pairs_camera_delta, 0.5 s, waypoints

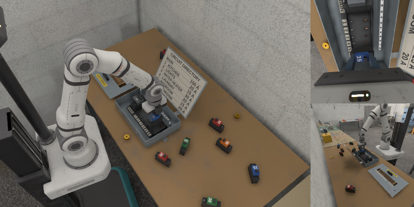R -2 63 1310, 2 61 79, 83 -45 33, 39. Base. Camera 2019, -2 -61 -79

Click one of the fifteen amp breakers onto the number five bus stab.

position x=+0 y=+20 z=+26 rotation rx=+0.1 ry=+0.2 rz=-0.2 grip=-11
